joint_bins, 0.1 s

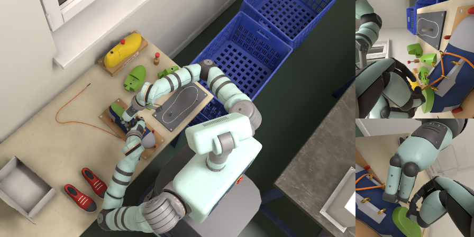R joints 62 37 -55 111 83 -76 4, 444 12 928, 29 -3 -96, 0 100 -3, 0, tips 14 32 91, 16 43 92, 6 38 53. L joints 30 29 -41 132 47 -77 -15, 411 10 928, 70 -7 -71, 3 100 -7, 6, tips 14 -26 91, 15 -53 92, 5 -36 62. Torso joints 253. Base. Camera 39 414 2436, 15 -34 -93, -74 -66 12

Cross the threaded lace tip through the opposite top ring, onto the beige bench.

128 128 128 128 128 128 128 2 128 128 128 128 128 128 128 128 128 128 128 128 128 128 128 128 18 128 128 128 128 128 128 128 128 128 128 128 128 128
